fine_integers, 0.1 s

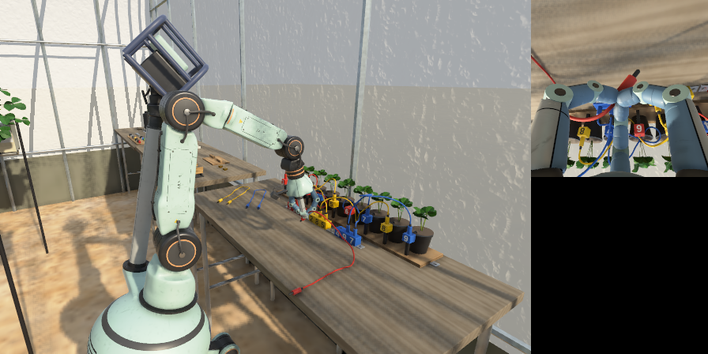R 410 -46 113, 26 -8 -96, 64 76 11, 0, tips 0 -9 132, 5 2 130, -7 6 134. Base. Camera -232 -827 561, 50 81 -30, 85 -52 -1
40951,-4597,11256,10088,26843,194,37,0,-950,13249,528,244,12957,-674,633,13373,0,0,0

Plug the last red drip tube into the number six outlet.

42350,568,11824,8672,26381,-1047,595,0,599,12097,-1022,-605,11508,1376,-767,11224,1,-17,0
